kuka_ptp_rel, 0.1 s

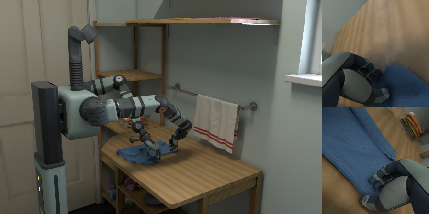R joints 99 14 28 59 -9 -45 -91, 581 -105 13, 0 -1 -100, 3 100 -1, 24, tips 13 21 105, 18 57 105, 3 57 105, -11 58 102. L joints 107 -14 51 97 24 19 -37, 401 -161 15, 0 1 -100, -58 81 1, 25, tips 13 -20 105, 17 -58 106, 4 -58 105, -11 -59 102. Torso joints 670. Base. Camera -462 -1492 726, 55 80 -25, 83 -56 1

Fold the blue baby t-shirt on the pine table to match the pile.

R: PTP_REL {A1 -0.03, A2 0.00, A3 0.01, A4 -0.05, A5 0.00, A6 -0.03, A7 0.00}
R: GRIP(25.1)
R: SET_index({index_x -0.1, index_y -0.4, index_z 1.0})
L: PTP_REL {A1 -0.23, A2 -0.06, A3 -0.19, A4 -0.20, A5 -0.17, A6 0.04, A7 -0.15}
